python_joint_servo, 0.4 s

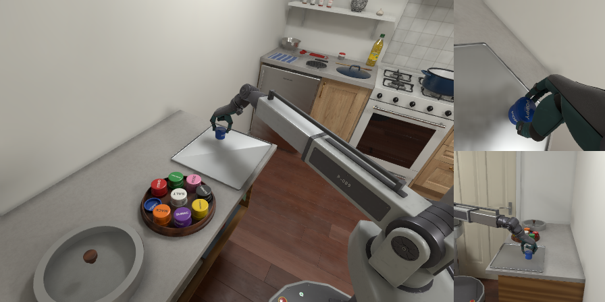R joints 52 93 262 26 -66 -47, 618 -590 934, 0 0 -100, 98 -18 0, 47, tips 15 15 122, 23 77 123, 5 77 123, -8 29 69, -16 31 59. Torso joints 601. Camera 508 419 1565, 5 -80 -60, -99 -13 9
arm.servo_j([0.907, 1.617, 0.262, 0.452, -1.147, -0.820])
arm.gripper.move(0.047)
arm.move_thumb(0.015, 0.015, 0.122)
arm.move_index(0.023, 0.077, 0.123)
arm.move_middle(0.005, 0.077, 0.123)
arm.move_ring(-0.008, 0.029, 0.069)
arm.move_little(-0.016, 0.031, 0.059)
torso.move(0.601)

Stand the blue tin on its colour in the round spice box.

arm.servo_j([0.827, 1.697, 0.234, 0.420, -1.201, -0.745])
arm.gripper.move(0.033)
arm.move_thumb(0.016, 0.040, 0.116)
arm.move_index(0.022, 0.063, 0.121)
arm.move_middle(0.006, 0.065, 0.120)
arm.move_ring(-0.008, 0.028, 0.065)
arm.move_little(-0.016, 0.031, 0.058)
